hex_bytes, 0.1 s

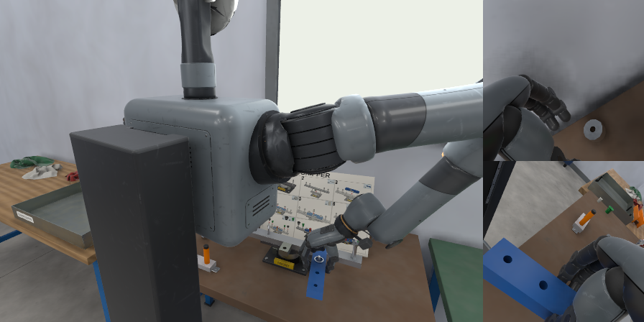R 212 522 615, 0 100 2, -94 -1 35, 34, tips 17 21 124, 26 71 125, 6 71 125, -14 42 57. L -14 585 1275, -1 100 1, -37 1 -93, 47, tips 17 -15 123, 26 -79 125, 6 -78 125, -13 -40 67. Base. Camera 648, 0 31 95, 100 1 0

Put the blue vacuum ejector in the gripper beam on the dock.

7CC81D7BF7F67FA717CD480080080080080080080080080080080080080080080080080080080F800800800800800800800800800800800800800800800
